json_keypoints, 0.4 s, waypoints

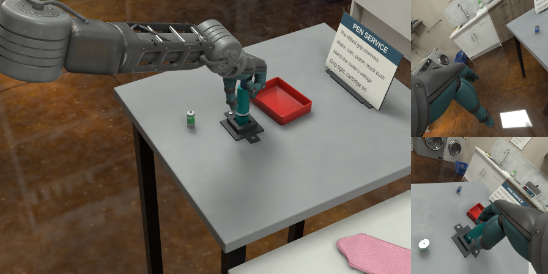R 438 -589 80, 4 0 -100, 99 13 4, 38, tips 15 21 124, 24 73 125, 6 74 126, -10 40 66. L 381 -77 137, 0 0 -100, -100 0 0, 96, tips 15 12 123, 21 -106 124, 4 -106 125, -13 -107 122. Camera -370 -1308 916, 53 54 -66, 71 -70 -1
{"right": {"points": [433.4, -589.5, 199.8, 409.2, -592.7, 78.8, 466.6, -585.3, 81.0], "thumb": [15.1, 20.5, 124.4], "index": [24.1, 73.2, 125.5], "middle": [6.4, 73.5, 125.8], "ring": [-9.8, 40.3, 65.6]}, "left": {"points": [381.1, -77.3, 257.1, 323.1, -77.3, 137.1, 439.1, -77.3, 137.0], "thumb": [15.0, 12.0, 123.1], "index": [21.1, -105.6, 124.2], "middle": [4.0, -106.2, 125.3], "ring": [-12.6, -106.9, 121.5]}}

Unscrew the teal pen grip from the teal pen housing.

{"right": {"points": [434.3, -585.4, 200.4, 411.2, -576.9, 79.4, 465.4, -597.1, 81.5], "thumb": [15.2, 20.6, 124.4], "index": [24.0, 73.3, 125.5], "middle": [6.4, 73.4, 125.8], "ring": [-9.9, 40.8, 64.9]}, "left": {"points": [381.3, -77.2, 257.1, 323.3, -77.2, 137.1, 439.3, -77.2, 137.1]}}
